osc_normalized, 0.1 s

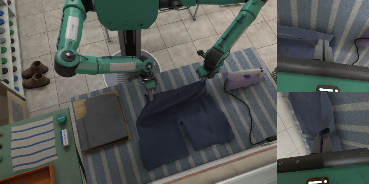R 538 104 976, 59 14 -80, -78 -18 -60, 4. L 447 413 983, 10 3 -99, -23 97 0, 3. Base. Camera 934 19 2037, -38 2 -93, 6 100 -1

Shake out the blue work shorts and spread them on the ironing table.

[-0.088, -0.021, -0.092, -0.006, 0.016, 0.000, 0.90, -0.093, -0.024, -0.095, -0.006, 0.029, 0.000, 0.94, 0.000, 0.000, 0.000]
